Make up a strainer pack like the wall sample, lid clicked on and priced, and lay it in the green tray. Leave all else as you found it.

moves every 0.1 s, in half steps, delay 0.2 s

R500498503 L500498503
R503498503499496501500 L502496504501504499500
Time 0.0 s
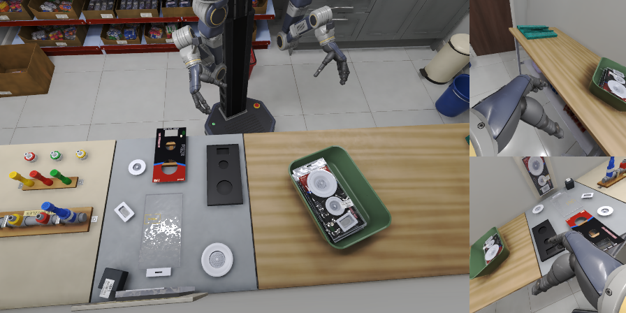C563 R488687405578555470451524416096t515488623i521606624m504606625r487607622l472604602e482721476 L604698442476570433403490524096t515512623i521394624m504394625r487393622l472396602e573721529

R507498501498490506500 L505494507504510496500
R514496499496484510500 L509490511505518491500
R521496497495478514500 L512484516506524490500
R524496497493472517500 L514482518509526490500
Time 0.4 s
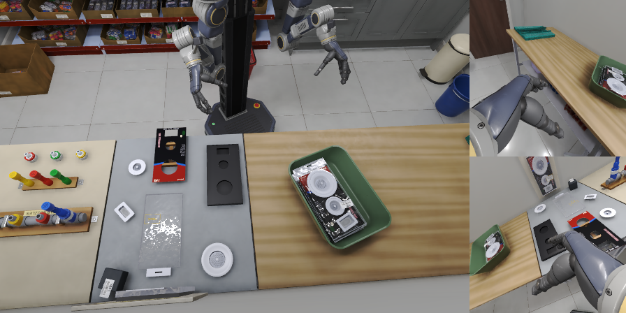C563 R489687405578557473455522414096t515488623i521606624m504606625r487607622l472604602e481721475 L605697443474572436405491529096t515512623i521394624m504394625r487393622l472396602e574721527

R524494497493470517500 L515482516511528488500
R525494498494470519500 L517482517512532487500
R525494498494472519500 L515482519512532487500
R528494498493472517500 L515482519511530488500
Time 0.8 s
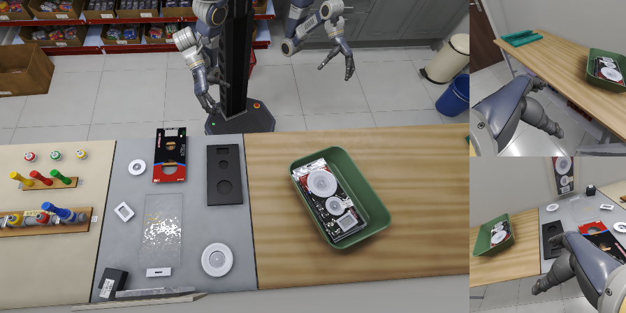C563 R494687405575565485469513406096t515488623i521606624m504606625r487607622l472604602e474720470 L608694446469578445411496545096t515512623i521394624m504394625r487393622l472396602e578721519

R528494498493470517500 L515480519509530487500
R524494500494472516500 L514480515508528488500e558484474
R518494500494478513500 L511484512506524490500e573486508
R517496499495482512500 L509488514508520491500e577484531
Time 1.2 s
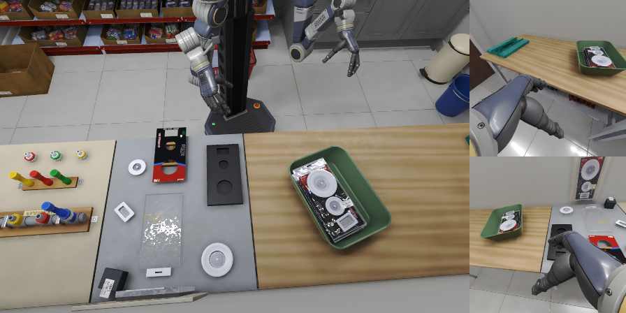C563 R500686404566575499492505400096t515488623i521606624m504606625r487607622l472604602e467718462 L611690451466586461425501567096t515512623i521394624m504394625r487393622l472396602e587719508

R520496499495480512500e474486472 L511488515508520491500e579478538
R524494500494474516500e463480467 L512486516509524490500e582472541
R525494498493472517500e457472461 L512486516509526490500e574468537
R527494497493472517500e455468460 L511486515508524491500e558470528
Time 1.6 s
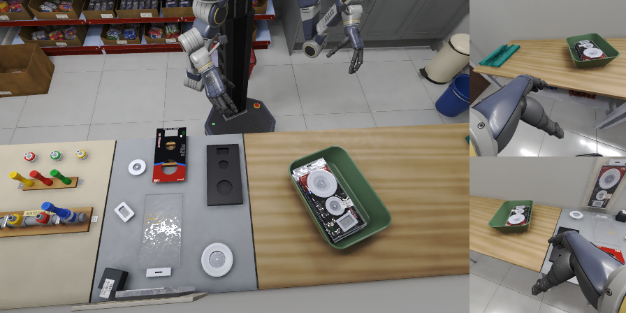C563 R504686404557582506508501400096t515488623i521606624m504606625r487607622l472604602e462716456 L614687453467590472438501578096t515512623i521394624m504394625r487393622l472396602e604715512

R527494497493472517500e455464457 L508488512507518493500e541476517
R527494500493470517500e456460456 L503492508504512496500e526484510
R524496500494472516500e461458460 L502494504501508499500e515490508
R521496500497478513500e465458464
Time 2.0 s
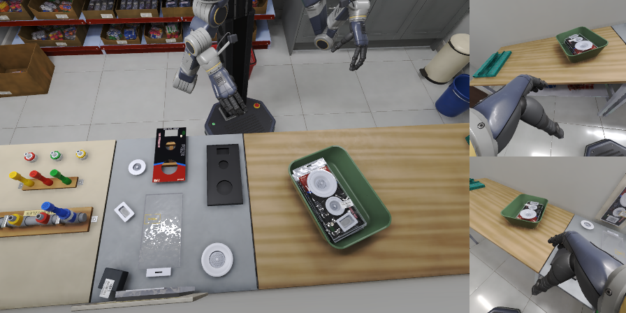C563 R510685403543590512530499405096t515488623i521606624m504606625r487607622l472604602e452709447 L616685457470594483451500587096t515512623i521394624m504394625r487393622l472396602e617708518

R517496502496484510500e471464472 L500498503
R511498502496488507500e479474481
R504498501497494503500e487484491
Re494492498
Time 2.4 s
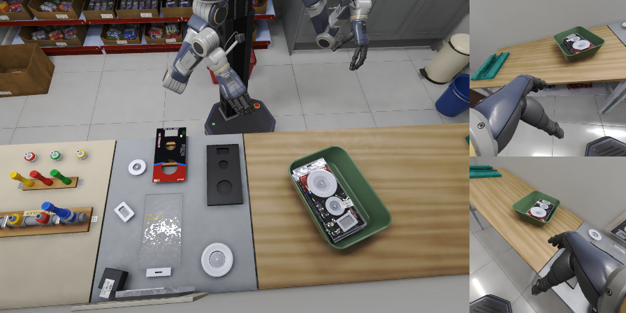C563 R514685403531594516545500411096t515488623i521606624m504606625r487607622l472604602e444700439 L616684457469594484453500589096t515512623i521394624m504394625r487393622l472396602e619707519

hold
R499498501500500500500
hold
hold
R500500503
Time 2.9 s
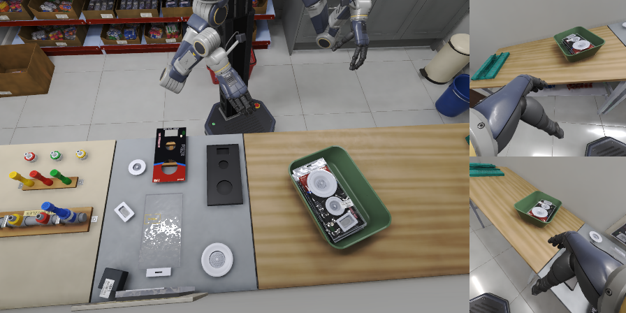C563 R514684403530594516546500411096t515488623i521606624m504606625r487607622l472604602e442698438 L616684457469594484453500588096t515512623i521394624m504394625r487393622l472396602e619707519

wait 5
R497498503 L499498504
hold
hold
R500498503
hold
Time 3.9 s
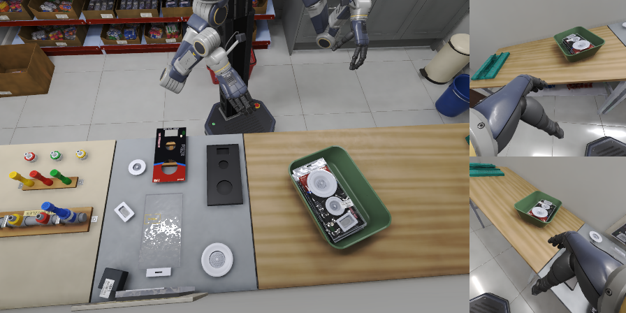C563 R514684403530594516546500411096t515488623i521606624m504606625r487607622l472604602e442698438 L616684457469594484453500588096t515512623i521394624m504394625r487393622l472396602e619707519

B501498499
B503493495
B507485490
B511475484
L493498493501500499500 B515467479
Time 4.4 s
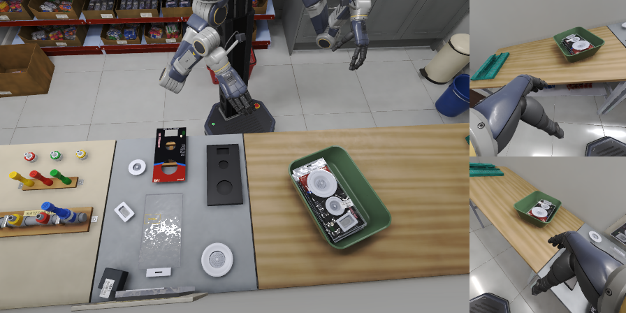C563 R513684403530594515546500411096t515488623i521606624m504606625r487607622l472604602e441698437 L616684456469594484454500589096t515512623i521394624m504394625r487393622l472396602e618707518

B518459474
B521453470
B523448467
B525444464
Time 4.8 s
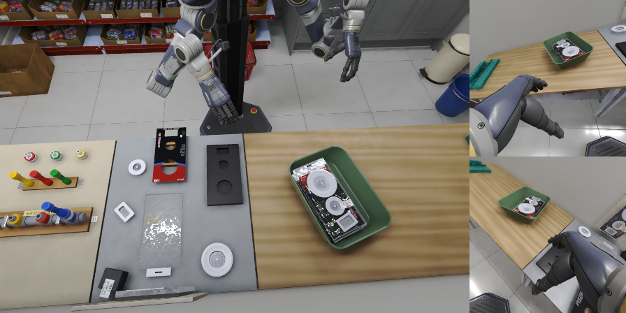C563 R500684393531594514541500409096t515488623i521606624m504606625r487607622l472604602e427698431 L605684441469594486458500591096t515512623i521394624m504394625r487393622l472396602e609707500

B526440461
B526438460
B527437460
L496498504 B527438460
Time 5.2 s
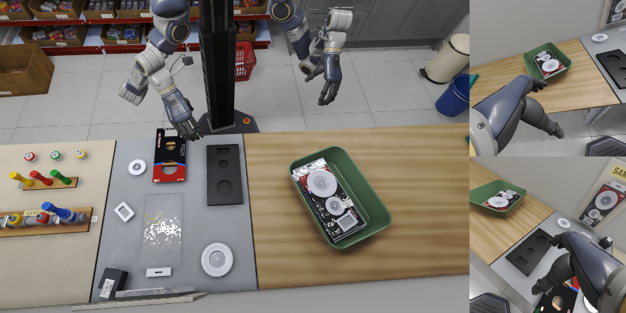C563 R466684374532594510530500405096t515488623i521606624m504606625r487607622l472604602e401698421 L576684409467594490470500595096t515512623i521394624m504394625r487393622l472396602e589707470

B526440461
B524443463
B523447466
B521452470
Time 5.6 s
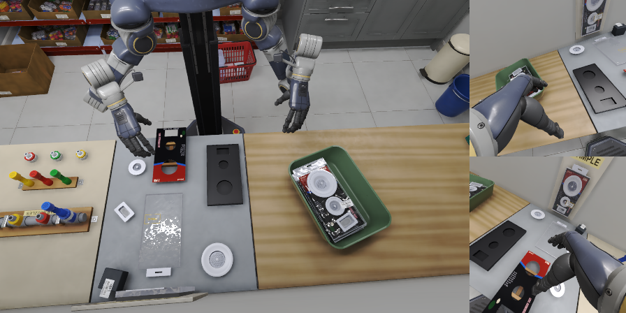C563 R429684359534594506518500402096t515488623i521606624m504606625r487607622l472604602e371698413 L542684380466594494481500598096t515512623i521394624m504394625r487393622l472396602e564707439

B519459474
B515466478
B512474483
B508483489
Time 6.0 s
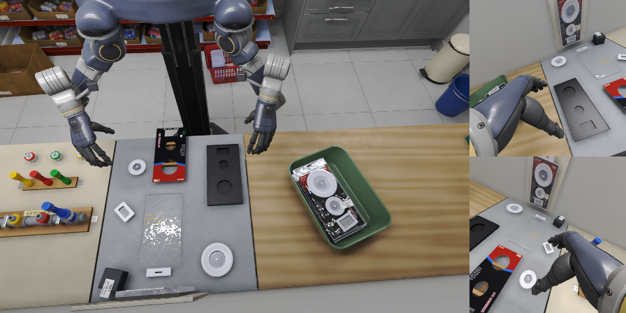C563 R399684350534594503509500400096t515488623i521606624m504606625r487607622l472604602e346698410 L514684361466594497491500600096t515512623i521394624m504394625r487393622l472396602e541707418

B504492494
hold
hold
hold
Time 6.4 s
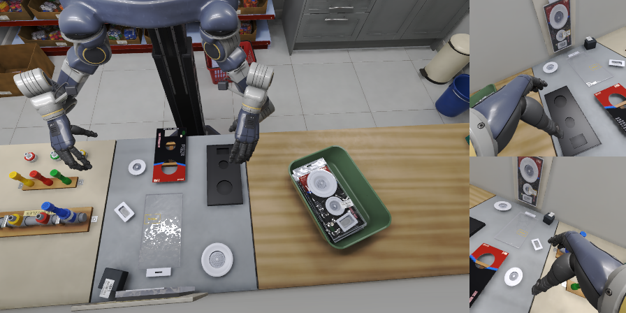C563 R387684348534594502505500400096t515488623i521606624m504606625r487607622l472604602e337698409 L503684354466594498495500600096t515512623i521394624m504394625r487393622l472396602e532707410

hold
hold
hold
hold
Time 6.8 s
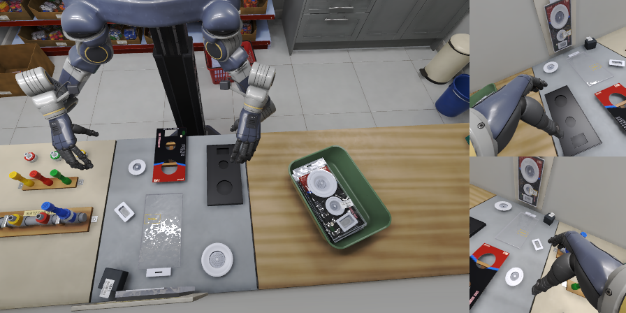C563 R389684348534594502505500400096t515488623i521606624m504606625r487607622l472604602e337698410 L504684354466594498495500600096t515512623i521394624m504394625r487393622l472396602e532707410

hold
hold
Ri499500500m500491500r500498500
Ri497500500m500470494r500475500l501490505
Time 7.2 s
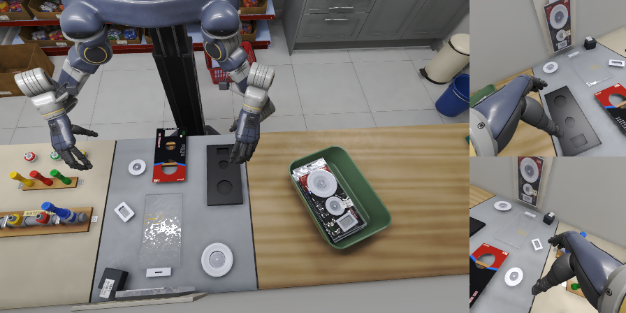C563 R388684348534594502505500400096t515488623i521606624m504606625r487607622l472604602e337698410 L503684354466594498495500600096t515512623i521394624m504394625r487393622l472396602e532707410

Ri495500500m501447474r501445484l504460505
Ri495500500m502450453r502441458l507438483
Rm502471457r502463446l506449456
Rm501491476r501488463l503476456
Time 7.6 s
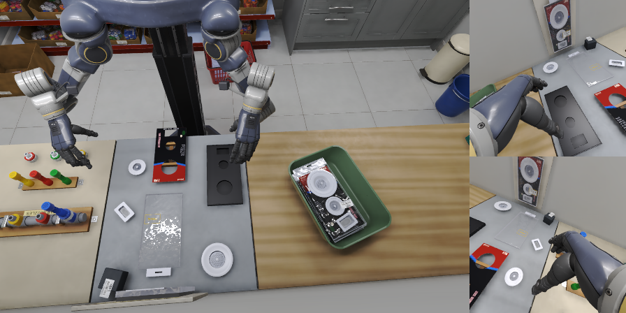C563 R388684348534594502505500400086t515488623i518605624m504573617r488577620l473589609e337698410 L503684354466594498495500600096t515512623i521394624m504394625r487393622l472396602e532707410

Rm500499493r501499485l500498474
Rr500501497l500500494
Rm500500499r500500498l501500498
Rr500500499l501500498
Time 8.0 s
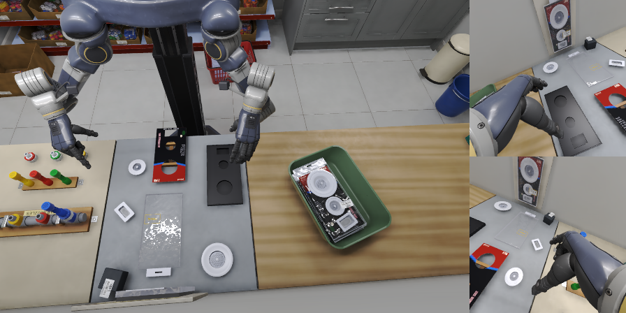C563 R388684348534594502505500400072t515488623i515605624m506544576r490540568l479538565e337698410 L503684354466594498495500600096t515512623i521394624m504394625r487393622l472396602e532707410

Rl501500498 Li499500500m500504500
Rl500501499 Li498500500m500524497r500516501l500505502
Li496500500m501550480r500543492l502529507
Li495500500m502554456r502562465l506558491
Lm502534457r503547448l507558463
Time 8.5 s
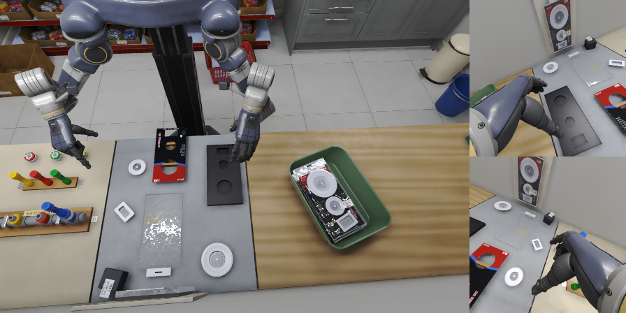C563 R388684348534594502505500400072t515488623i515605624m506544574r490540566l479539560e337698410 L503684354466594498495500600095t515512623i520394624m504410624r487403623l472400604e532707410

Lm501512474l505532455
Ll501507467
Lm500501495l500500490
Lr500500495l500500495
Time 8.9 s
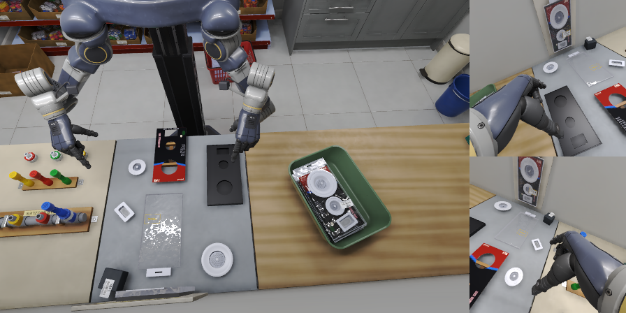C563 R388684348534594502505500400072t515488623i515605624m506544574r490540566l479539560e337698410 L503684354466594498495500600071t515512623i515396624m506456579r490460572l479462568e532707410

Ll500499498
Lr500500498l500500498
Lr500500499l500500499
R501500501t500502501i500494502 L499500501t500498501i500502501
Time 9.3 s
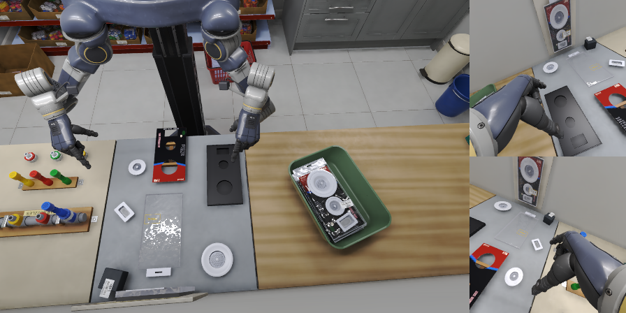C563 R388684348534594502505500400072t515488623i515605624m506544574r490540566l479539560e337698410 L503684354466594498495500600071t515512623i515396624m506456575r490460566l478461560e532707410

R514504494t500510502i500484502 L488508505t500489501i500511501e499504507
R530512481499500499500t500512501i500484501 L471518509500500497500t500488501i500512501e497508519
R548518467500500497500t500513501i500489500 L453530511501500496500t500487501i500512496e490512526
R563524459500500497500i500491499 L437540516501500496500i500510489e472522526
R572530452498500496500i500488500 L427546518500500494500i501512483e453532523
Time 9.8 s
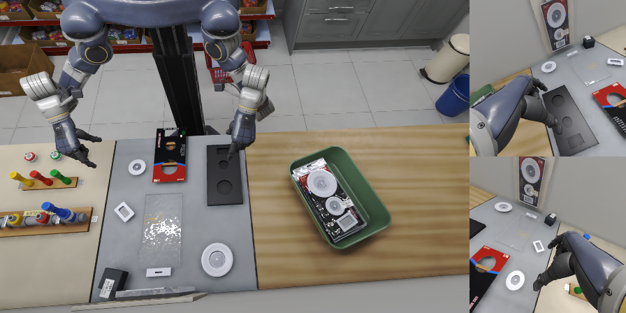C563 R393686345535594501505500400055t515497625i515589626m506544574r490540566l479539560e338698408 L499687355467594498495500600056t515503624i515408626m506456575r490460566l478461559e532708411

R578530449497500495500t500503498i500488500 L422548519500500494500t500500497i500506489e442534523
R579530447t500507499i500495500 L418550520500500494500t500495493i500503493e435532531
R579532447498502496500t500510500i500495500 L418550520498500493500t500490486
R579532447497502495500t500511500 L419550519498498493500t501488488i500501499
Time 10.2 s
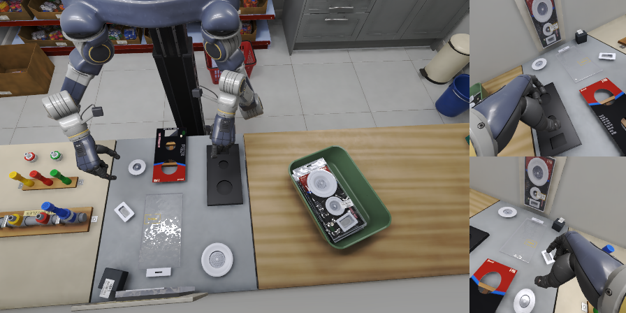C563 R409693334537593501505499400040t515505625i515576625m506544574r490540566l479539560e344699398 L483698359471596499494499600042t515496624i516421610m506456575r490460566l478461559e523714417

R579532447497500495500t500511500 L419552519501498493500t501487499i502510497m500500498r500499499l501499499
R580530446498500496500t500507499i501491498m500500499r500500499l500500499 L420552520501500493500t499503502i500500499m500500499r500499500l501500500
R580530446498502496500t499500500i500499500m501500500r501500500e540490455 L422550519500500494500t500501494m500500501
R580530446497502495500t500504499i500496499m501500500r500500499e540490458 L422550519500500494500t500502491i499495501m500500501r500500501l500500501e409498585
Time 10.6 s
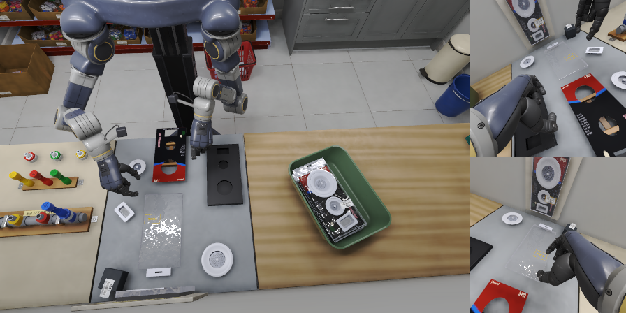C563 R426700321540592501505498400025t515518625i515573625m506544574r490540566l479539560e352699388 L465709363476597499494499600025t516482615i517427607m506456573r490460565l479461559e507720427

R579530447497500495500t501516497i501487497m500500498r500500498l500500498e544490459 L423548520498500493500e448492558
R580532446497500495500t500502500i499503500m499500500r499500500l501500500e549490460 L434542517500500494500e479494532
R579532444497502495500r500500501l500500501e553486461 L448534513501498496500e494496513
R579530444497502495500i499510502m500500502e554484463 L464524508500498497500e497498503
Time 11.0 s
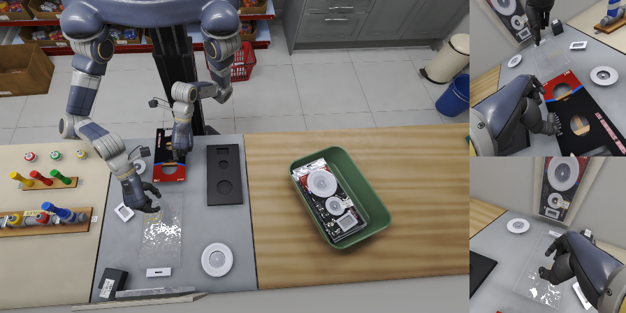C563 R444707309543590500506498400010t516528623i516562623m507543573r490540564l478539558e361697378 L448720367481598499495500600030t516484607i516422607m506456574r490460566l479461560e490720443

R580530446 L476516506e499500501
R579530444498502496500 L488508505
R579528444498502493500t500499500 L496502504
R578528446
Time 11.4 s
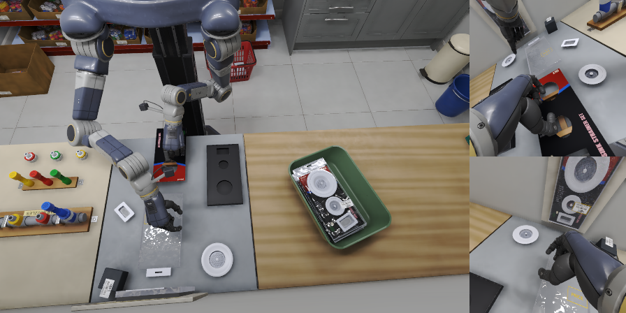C563 R461714297545589499505497400022t515522624i515573625m506543574r490540566l478539560e373693370 L441725368483598499494500600030t516484607i516422607m506456574r490460566l479461560e488720445

R576528447497500495500
R568524453497502495500
R553520461498502496500
R538512472
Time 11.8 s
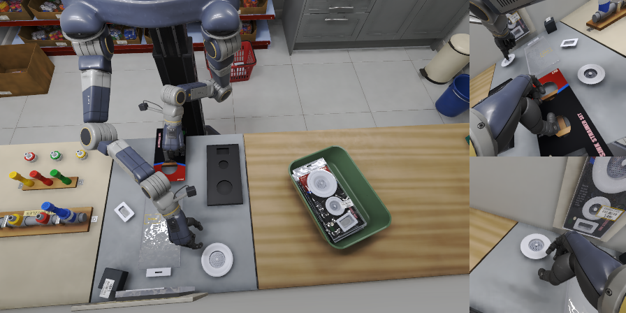C563 R476720286548588499505496400022t515521624i515573625m506543574r490540566l478539560e389687363 L440725368482598499494500600030t516484607i516422607m506456574r490460566l479461560e488720445

R524506482498502496500
R511500491
R501500499
hold
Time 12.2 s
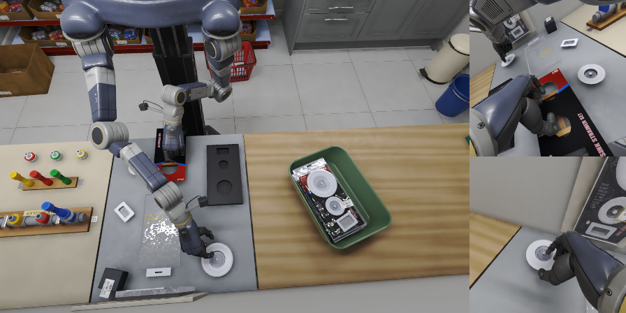C563 R486724280550586498504495400022t515521624i515573625m506543574r490540566l478539560e401682361 L440725368482598499494500600030t516484607i516422607m506456574r490460566l479461560e488720445

hold
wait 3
L500514503
L497528503
L496532504
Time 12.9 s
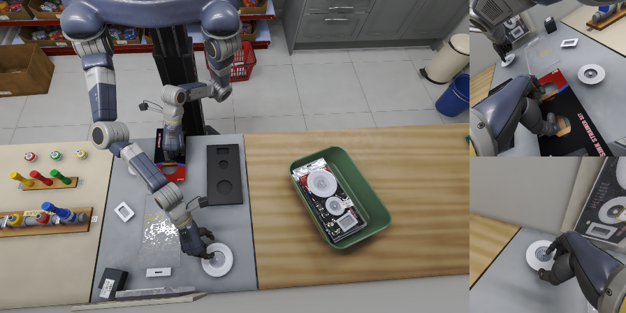C563 R486724279550586498504495400022t515521624i515573625m506543574r490540566l478539560e402682361 L441725368482598499494500600030t516484607i516422607m506456574r490460566l479461560e488720445

L499528504499500499500
L500524503
L499520501
L499510501
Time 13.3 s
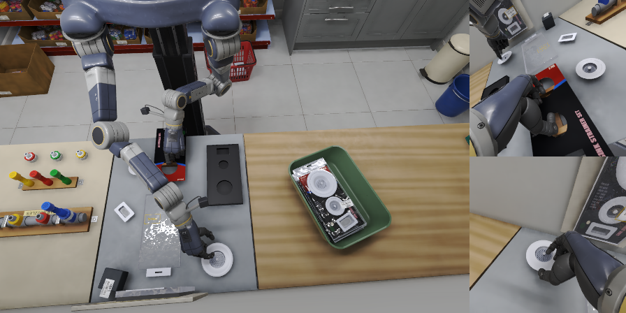C563 R486724279551586498504495400022t515521624i515573625m506543574r490540566l478539560e402682361 L440732369483598499494500600030t516484607i516422607m506456574r490460566l479461560e488718452

hold
hold
Lt500497499i500504500
Lt500498500i500502500m500500499r500500499l500500499
Lt500498500m500500498r500500498l500500498
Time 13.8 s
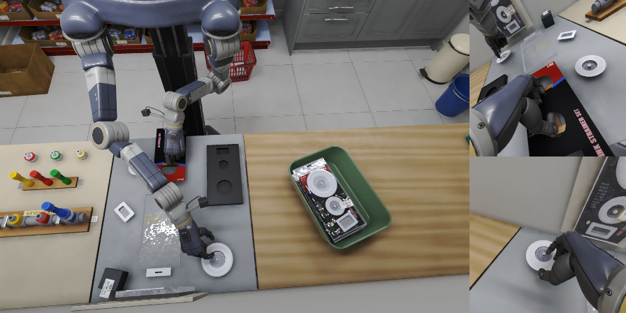C563 R486724279551586498504495400022t515521624i515573625m506543574r490540566l478539560e402682361 L440734368483598499494500600029t516484607i516422607m506456574r490460566l479461560e487717455

Lt500498500i500501500m500500497r500500497l500500498
Lt500499500m500500501r500500501l500500501
Li500502500m501500500r499500500l501500500
Lt500499500m500500499r500500499l500500499
Lm500500501r500500501l500500501
Lt501500500
L500496503t501500500
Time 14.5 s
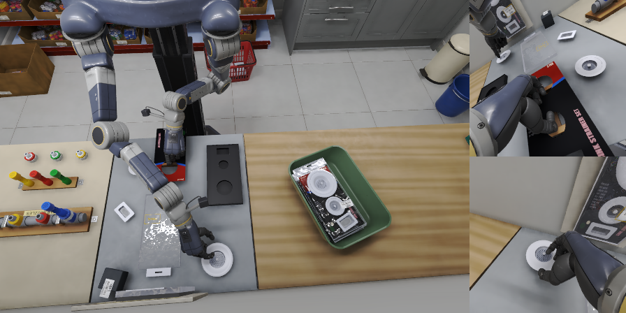C563 R486724279551586498504495400022t515521624i515573625m506543574r490540566l478539560e402682361 L440734368483598499494500600024t516481607i516426608m506456572r490460564l479461558e487717455

L501480501
L507462501
L524458500
L541466499t499500500
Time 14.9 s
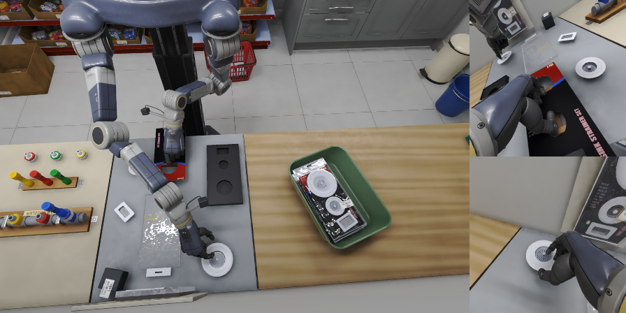C563 R486724279551586498504495400022t515521624i515573625m506543574r490540566l478539560e402682361 L440731368483598498494501600024t517481607i516426608m506456574r490460566l479461560e488718453

L556480497
L569492497
L585498498i500499500
L595500496
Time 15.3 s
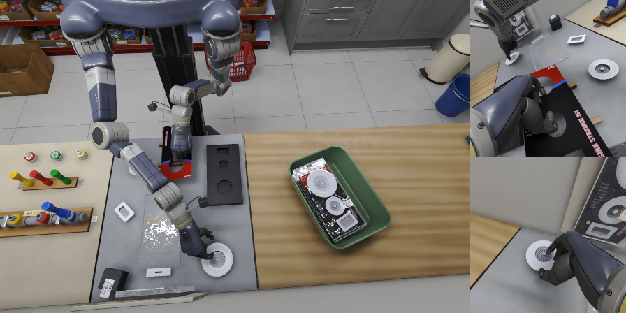C563 R486724279551586498504495400022t515521624i515573625m506543574r490540566l478539560e402682361 L450725367482598499494500600024t516481607i516426608m506456574r490460566l479461560e488718452

L596500494
L590500492
L578502494500502497500i500501500
L561506498
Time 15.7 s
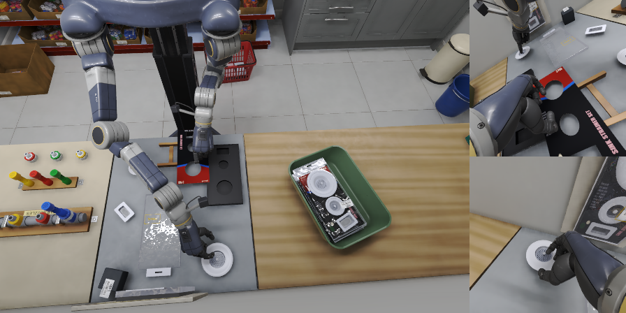C563 R486724279550586498504495400022t515521624i515573625m506543574r490540566l478539560e402682361 L471725366482598499494500600025t516481607i516425608m506456574r490460566l479461560e482714460

L538512499500500500500
L520514502
L509510502
hold
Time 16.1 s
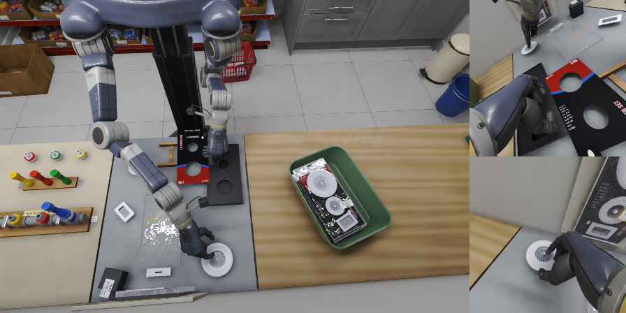C563 R486724279550586498504495400022t515521624i515573625m506543574r490540566l478539560e402682361 L482727365482598499495500600024t516481607i516426608m506456574r490460566l479461560e479715458

L499500501
hold
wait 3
L480498504t500503500i500496500e495496506
L459498507500498500500e495494514
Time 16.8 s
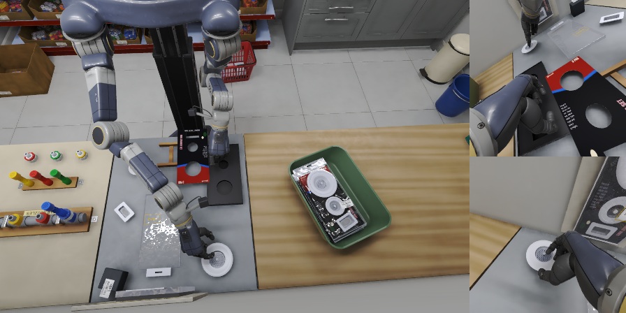C563 R486724279550586498504495400022t515521624i515573625m506543574r490540566l478539560e402682361 L483728365483598499495500600024t516481607i516426608m506456574r490460566l479461560e478714458

L442500508499498501500t500503500
L434500508499498501500
L438500509500498503500
L448504507500498503500
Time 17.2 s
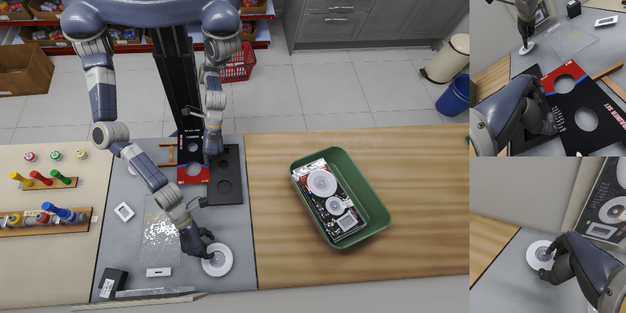C563 R486724279550586498504495400022t515521624i515573625m506543574r490540566l478539560e402682361 L477728365483598499494500600029t516483607i516423608m506456574r490460566l479461560e477713461

L463516505
L478528504500498500500
L489528503
L497520503
